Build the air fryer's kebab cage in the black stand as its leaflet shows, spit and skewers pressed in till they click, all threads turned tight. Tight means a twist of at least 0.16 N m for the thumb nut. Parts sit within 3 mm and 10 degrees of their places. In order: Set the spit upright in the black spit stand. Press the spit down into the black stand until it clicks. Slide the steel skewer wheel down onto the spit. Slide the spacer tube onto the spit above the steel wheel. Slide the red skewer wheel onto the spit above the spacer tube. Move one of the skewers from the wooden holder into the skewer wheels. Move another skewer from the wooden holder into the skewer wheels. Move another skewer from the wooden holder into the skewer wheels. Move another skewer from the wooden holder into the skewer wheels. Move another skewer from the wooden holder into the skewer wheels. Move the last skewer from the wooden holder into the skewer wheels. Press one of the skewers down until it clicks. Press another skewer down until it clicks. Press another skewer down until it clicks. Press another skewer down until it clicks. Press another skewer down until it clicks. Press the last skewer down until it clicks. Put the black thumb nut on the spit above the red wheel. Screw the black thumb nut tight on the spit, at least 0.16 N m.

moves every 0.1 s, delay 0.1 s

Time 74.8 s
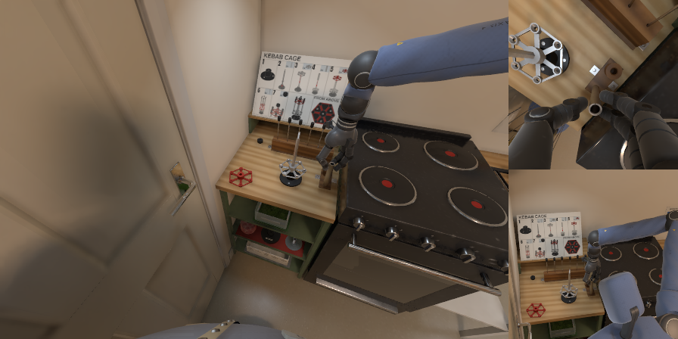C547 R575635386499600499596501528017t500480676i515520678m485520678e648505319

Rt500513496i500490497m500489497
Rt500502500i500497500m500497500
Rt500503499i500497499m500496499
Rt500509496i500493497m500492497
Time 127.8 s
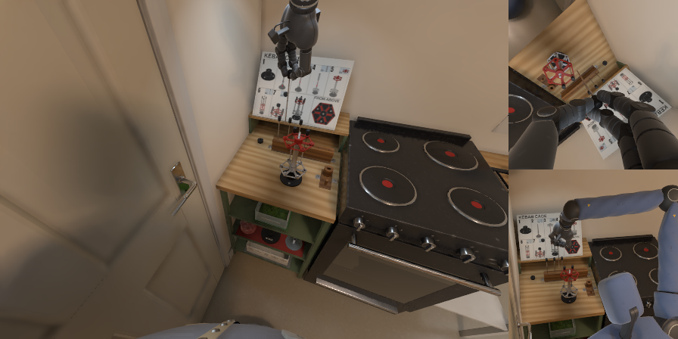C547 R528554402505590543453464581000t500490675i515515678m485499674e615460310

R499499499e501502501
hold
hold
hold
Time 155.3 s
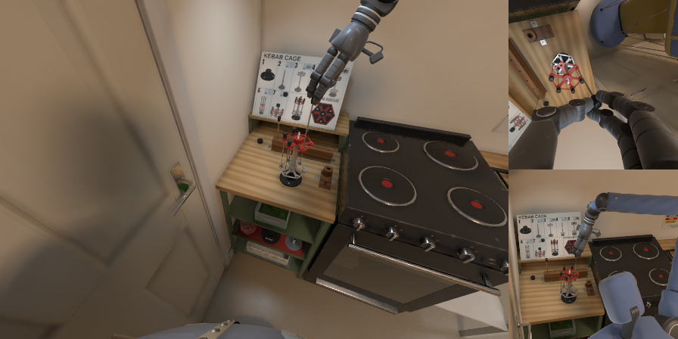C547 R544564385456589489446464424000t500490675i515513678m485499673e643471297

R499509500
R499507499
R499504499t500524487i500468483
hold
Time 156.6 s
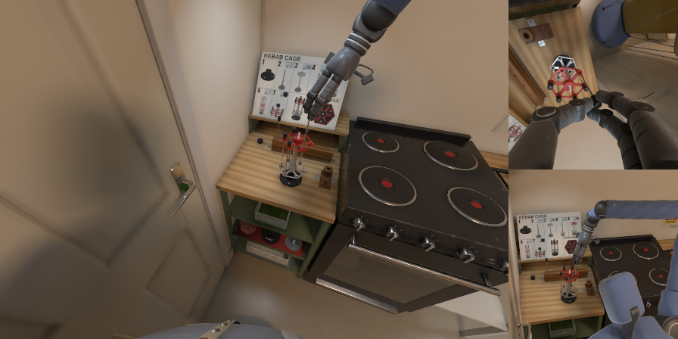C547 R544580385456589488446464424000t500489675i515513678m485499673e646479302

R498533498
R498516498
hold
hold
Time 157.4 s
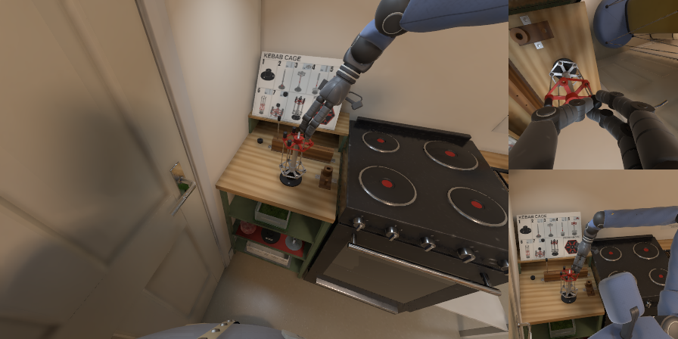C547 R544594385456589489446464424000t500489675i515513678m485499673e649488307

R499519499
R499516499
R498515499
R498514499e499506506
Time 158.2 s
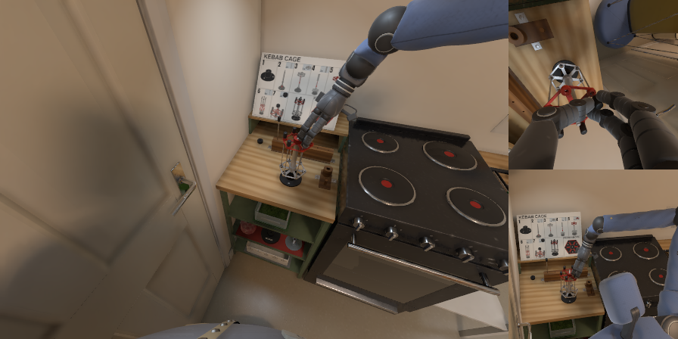C547 R544604386456589489446464424000t500491674i515514677m485499673e649493311

hold
R498503497
R498497497
R498494498501500499500
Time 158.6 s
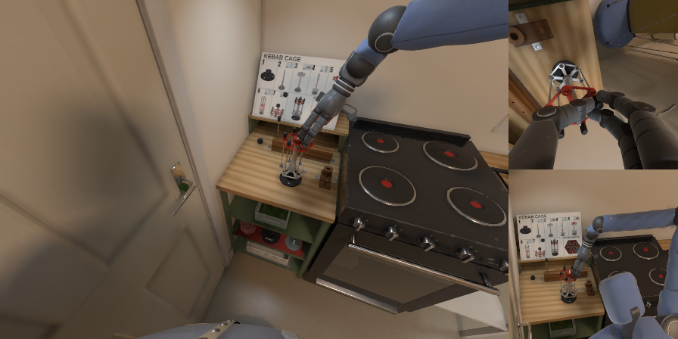C547 R544604386456589488446463424000t500491674i515514678m485499673e649493311

R498491498502500499500
R497491497503500499500
R498493497503500499500
hold
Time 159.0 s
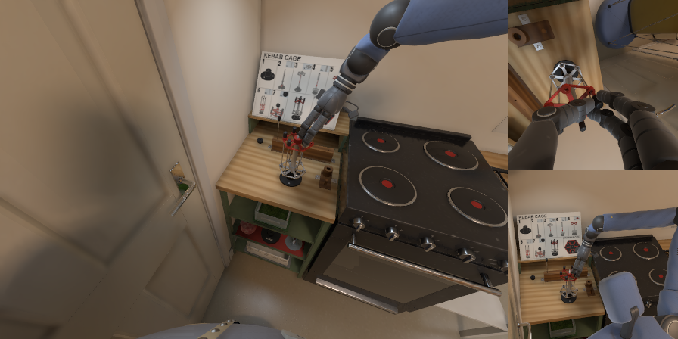C547 R544601385457590490446465423000t500491674i515515678m485499673e649491309

R499498499501500500500
hold
hold
hold
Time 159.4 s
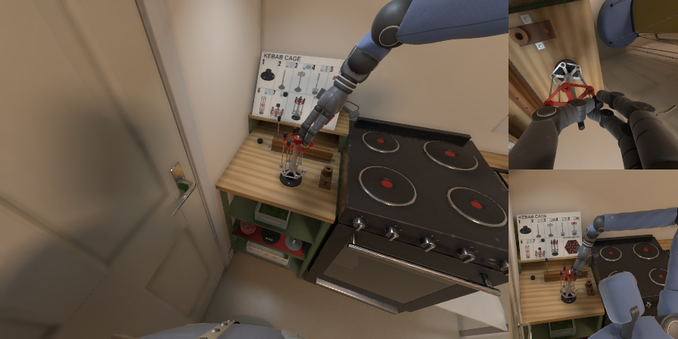C547 R544601384457590491446467423000t500491674i515515678m485499673e650491308

hold
R498499499
hold
R498499499
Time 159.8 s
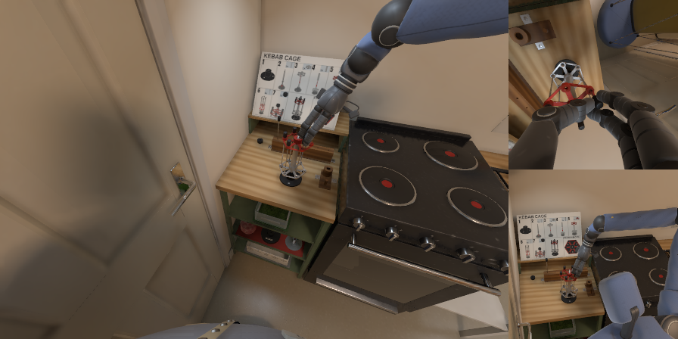C547 R544601384457590491446467423000t500491674i515515678m485499673e650491308

R498498499
hold
hold
hold
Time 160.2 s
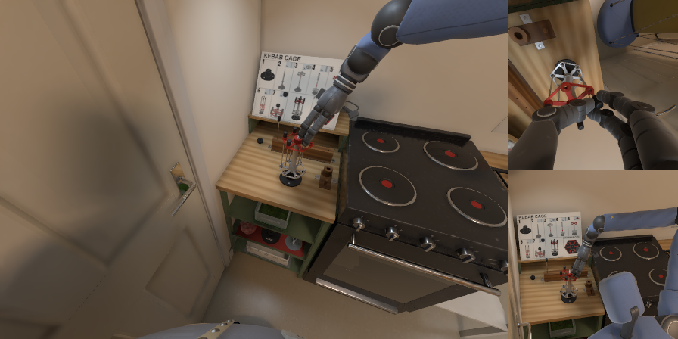C547 R544601384457590491446467423000t500491674i515514678m485499673e650491308

R499499500499500499500
R498500501497500499500
R498500501497500499500
R499501501497500499500
R499500500498500499500
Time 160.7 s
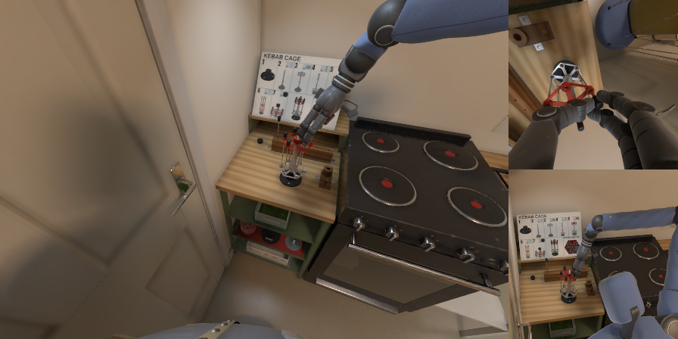C547 R544601385458590489445465424000t500491674i515515678m485499673e648490310

hold
hold
R499499498500500499500t500526485i500471486
hold
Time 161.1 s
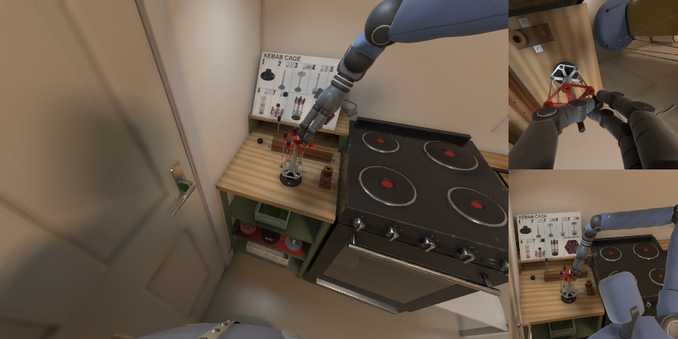C547 R544601385459590487445464425000t500491674i515514678m485499673e647490311

R498499499500500498500
R498500499499500498500
R499502499
R499505499
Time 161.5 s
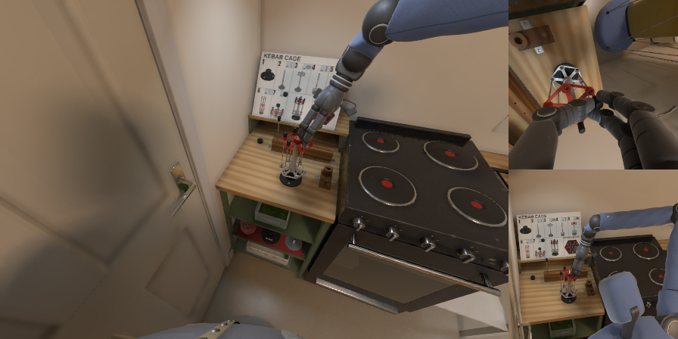C547 R544602385461591486444465425000t500491674i515514678m485499673e645489312

R499507499
R499507499
R499504499e499501501
hold
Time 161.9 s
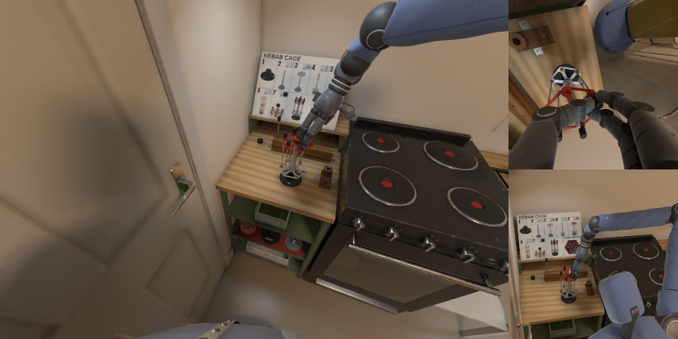C547 R544605385461591486444464425000t500491674i515514678m485499673e645491313

hold
hold
R499502499
R499504499i500472487
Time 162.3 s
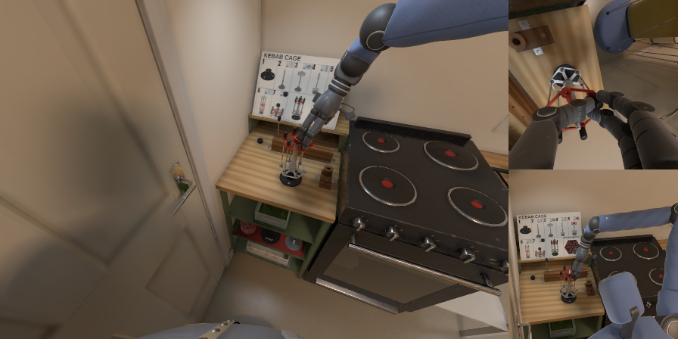C547 R544605385461591486444464425000t500491674i515514678m485499673e645490313

R499503499t500517490i500480491m500495497
Rt500500498i500494496m500510502
Rt500488502i500505499m500520505
Rt500486503i500506500m500521506
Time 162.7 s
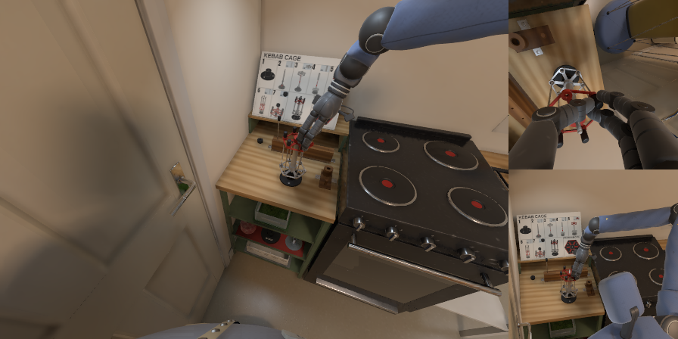C547 R544606385461591486444464425000t500491674i515515679m485500673e645491313

R498498499t500489503i500506500m500521505
Ri500504500m500520505
Ri500503500m500519504
R499496498i500501500m500505501
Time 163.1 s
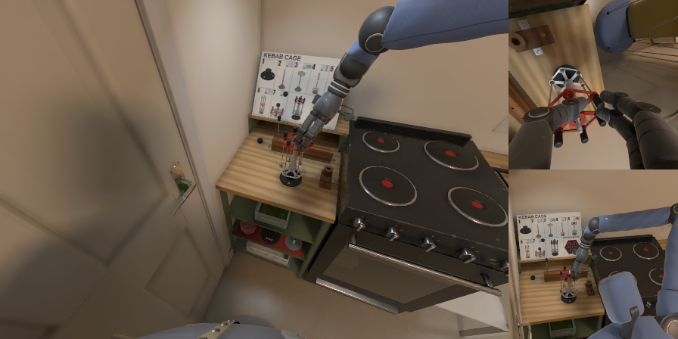C547 R544606385461591486444464425020t500478677i515521678m485520678e644490313

R499486500i500499500m500496499
R499473501m500493499
R498461503500502500500
R497457507500504500500i500499500e495483491
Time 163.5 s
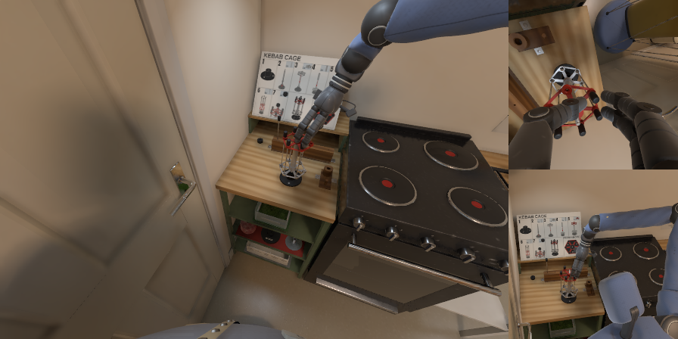C547 R544601385461591486444464425022t500478677i515522678m485523678e645488311

R494469520501509499500
R491487533501515499500
R490499539501518500500
R492500539502518500500
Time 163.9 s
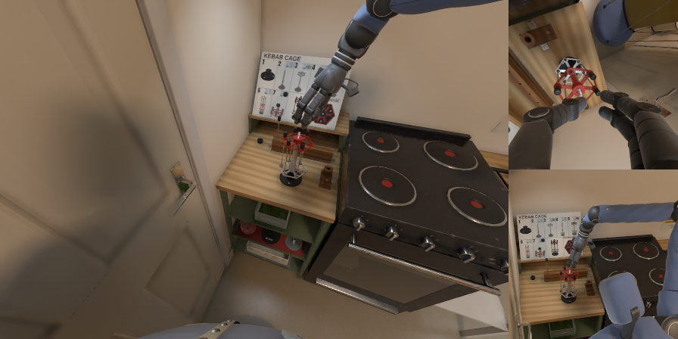C547 R542588394460591492435465433021t500478677i515521678m485521678e642484312

R492499537502518500500e493509514
R491498536502518500500e490508515
R490499536502518500500e489509516
R490500537502519499500
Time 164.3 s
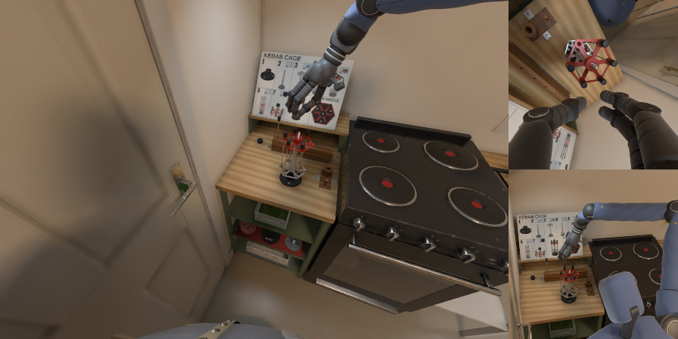C547 R538589410459591503419466452021t500478677i515521678m485521678e638488317

R491500538503519499500
R491500538503518500500
R491499537502518500500
R490500537502518499500e479507519
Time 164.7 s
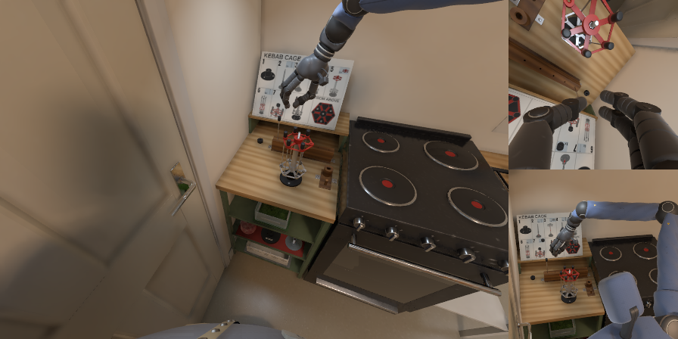C547 R535589427462591516409467474021t500478677i515521678m485521678e632491324

R490506538503518499500e477508520
R490514536503518499500e479514521
R492528529502515500500e484522522
R495538520502510500500e491526519
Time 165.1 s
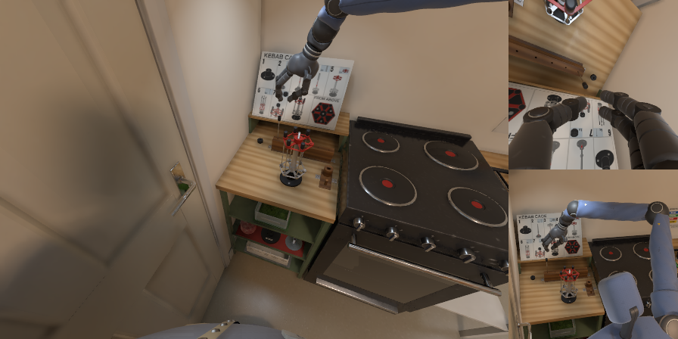C547 R532592444469591527405468498021t500478677i515521678m485521678e623494332

R498538510e496525515
R499529502501502500500
R499514498
hold
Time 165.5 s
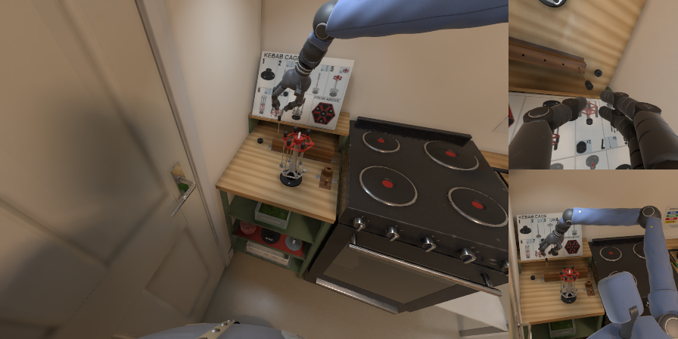C547 R531606449471591530406468507021t500478677i515521678m485521678e620503338

hold
hold
R499500500
hold
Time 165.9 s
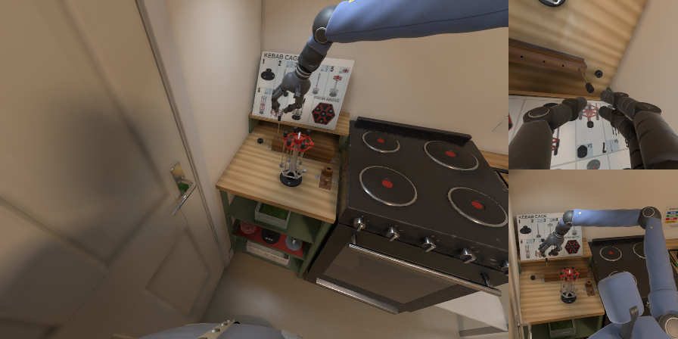C547 R531608449471591531406467507021t500478677i515521678m485521678e621503338

hold
R500499499
hold
R499499499
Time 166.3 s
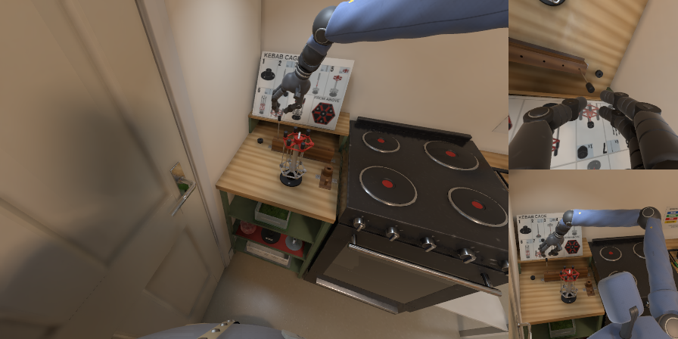C547 R531608449471591531406468507021t500478677i515521678m485521678e621504338

hold
hold
R497509499500500499500
R496518499t500504500i500496500m500496500
R497522499t500505500m500495500
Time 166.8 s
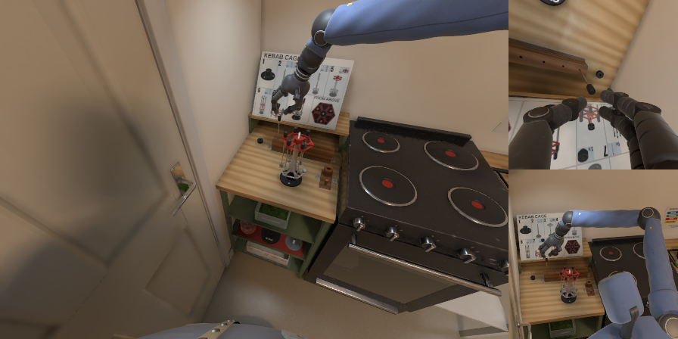C547 R530611449472591530405468507020t500478677i515521678m485521678e620505339

R498518499t500505500i500495500m500495500e499511505
R499510498t500505500i500495500m500495500
R498501498501500499500t500505500i500495500m500495500
Rt500505500i500495500m500495500
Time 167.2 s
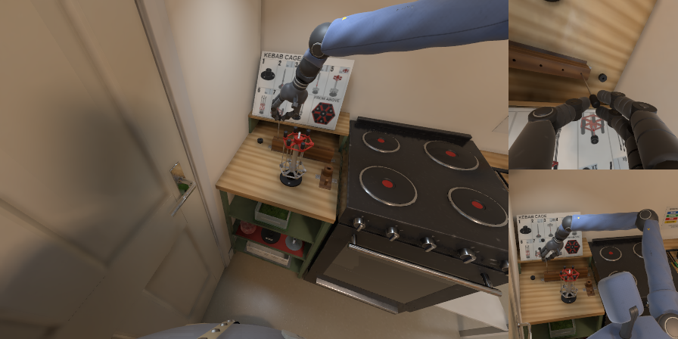C547 R530618449472591530405468507009t500484677i515515678m485515678e620508340

Rt500500499i500501500m500495500
R499499500t500499499i500500499m500495500
Rt500508497i500493497m500496498
Rt500521492i500483494m500488494
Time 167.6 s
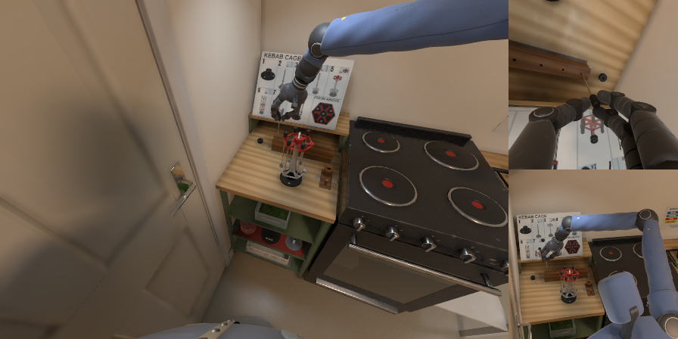C547 R530618449472591531405469507006t500484677i515515678m485509678e620508340

Rt500531484i500475489m500481489
Rt500530482i500472486m500481489
R498497499t500528483i500471486m500485492
R498497499
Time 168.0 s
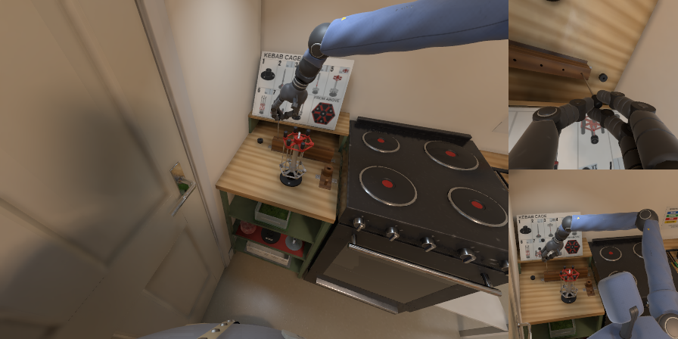C547 R530618449472591531405469507000t500490675i515515678m485500673e620508340

hold
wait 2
R498490499
R498476499
R498463499
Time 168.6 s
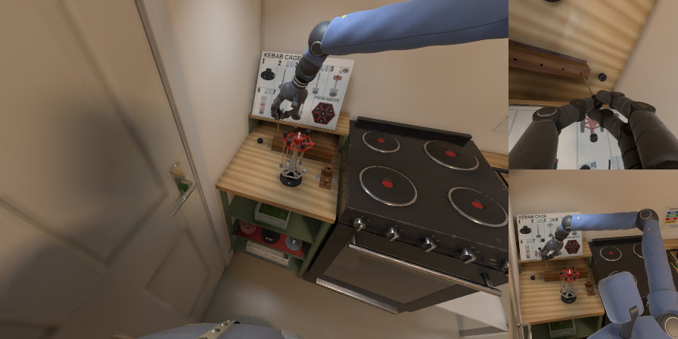C547 R530615449472591531405469507000t500490675i515515678m485499673e620507340

R499457499e497481493
R500453499500501500500e495478492
R499447500e495477491
R498445500499502500500e493477491
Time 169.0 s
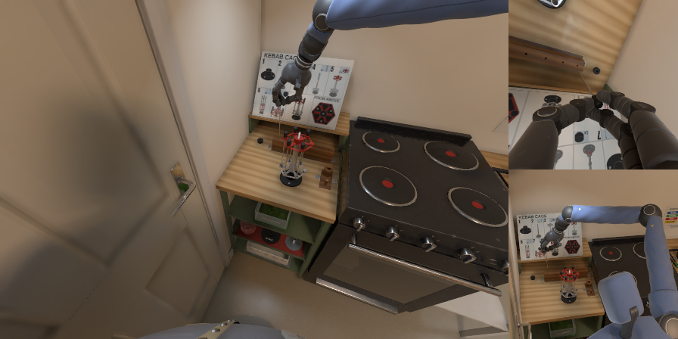C547 R530597449472591532405468507000t500491675i515515678m485499673e619498336

R498444500499502500500e491476491
R500445497500502500500e493476490
R502445493500503500500e497477487
R507448485500504501500t500527485i500470486e504479483
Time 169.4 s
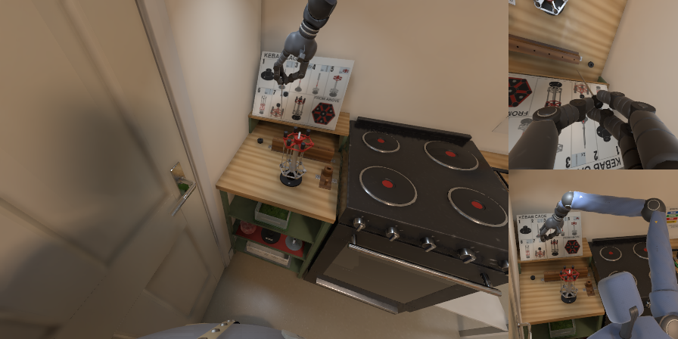C547 R530574449473591532406468510000t500491675i515515678m485499673e617487331

R512454475499504501500e514481478
R518465465499504501500e524485474
R522477458500504501500e533491470
R524488454500504501500e538497468
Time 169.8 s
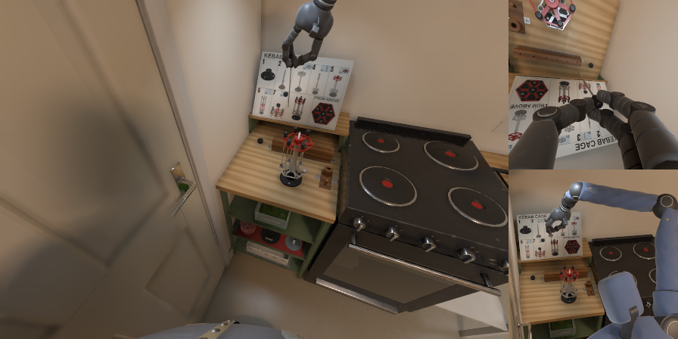C547 R537556437473590534407466516000t500491675i515515678m485500673e623478321

R525494452499504501500e539501468
R525498451498504501500e538503468
R525500451499504500500i500469485e538505467
R525500451499504500500e537507466
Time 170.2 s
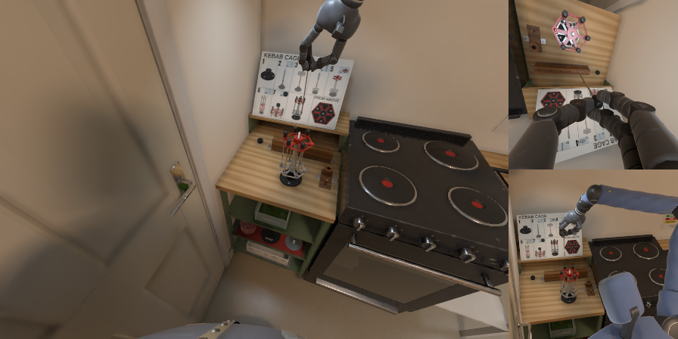C547 R548554417474590535409465522000t500491675i515515678m485500673e640477306

R525499451499504501500e536508465
R522500456499503501500e531508467
R517499465499503500500
R510500477498502500500
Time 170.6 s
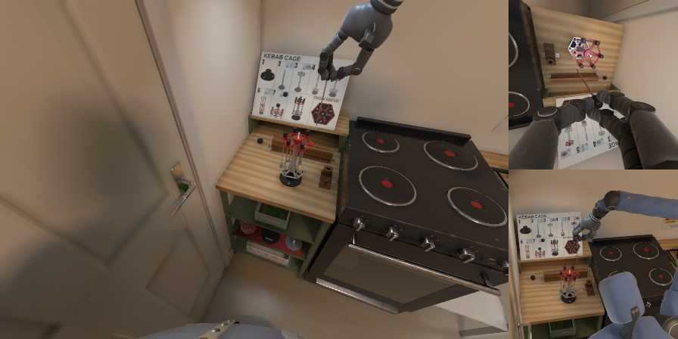C547 R558554399475589537411464527000t500491675i515515678m485500673e655479291

hold
R499500498
hold
hold
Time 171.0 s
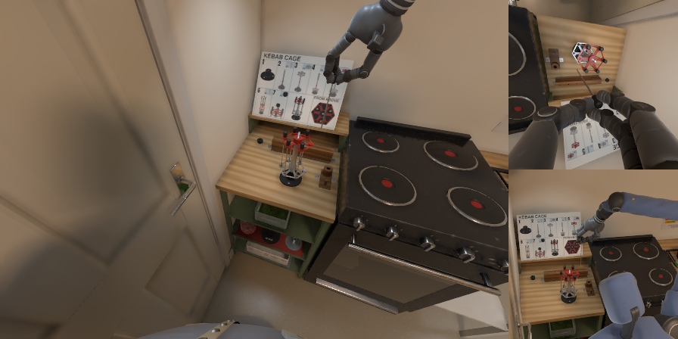C547 R560555395475590536411464529000t500491675i515515678m485500673e658480287

hold
hold
R498498497
hold
